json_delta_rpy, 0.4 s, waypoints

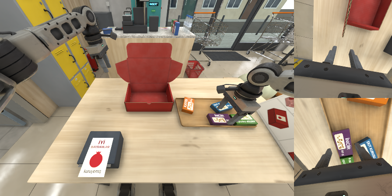R 387 -361 67, 0 0 -100, 100 -1 0, 74. L 602 210 185, 0 -13 -99, -100 1 0, 40. Base. Head 0 45. Camera 121 0 439, 71 0 -71, 0 -100 0

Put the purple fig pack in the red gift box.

{"right": {"position": {"x": 0.1, "y": 0.7, "z": -37.1}, "rotation": {"roll": 0.0, "pitch": 0.2, "yaw": -0.9}, "grip": 0.64}, "left": {"position": {"x": -0.7, "y": -0.2, "z": 0.2}, "rotation": {"roll": -0.3, "pitch": -0.4, "yaw": 0.2}}, "base": {"forward": -0.3, "left": 0.0, "turn_left": 0.0}}
